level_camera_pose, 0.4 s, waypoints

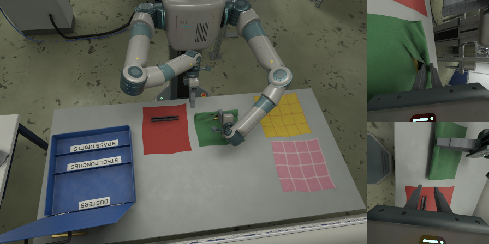R 88 1064 661, 5 91 -42, 10 -42 -90, 41. L 251 1120 628, -9 58 81, -6 -82 57, 15. Base. Camera 2045, 3 89 45, 100 -4 0
R522766415505591458510458410041 L563780407491558581494418557015 B500500500

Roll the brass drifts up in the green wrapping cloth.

L563780407491557581494418557012
